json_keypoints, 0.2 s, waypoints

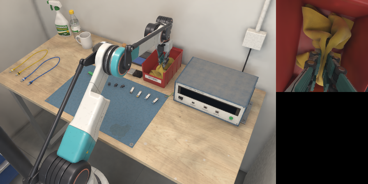R 861 69 88, 1 0 -100, 2 -100 0, 12. Camera -103 -418 976, 56 40 -73, 53 -85 -6
{"arm": {"points": [860.0, 69.7, 207.7, 860.6, 85.4, 87.7, 861.1, 53.2, 87.7]}}

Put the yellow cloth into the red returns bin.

{"arm": {"points": [859.6, 69.7, 205.0, 859.9, 82.8, 85.0, 860.4, 55.9, 85.1]}}
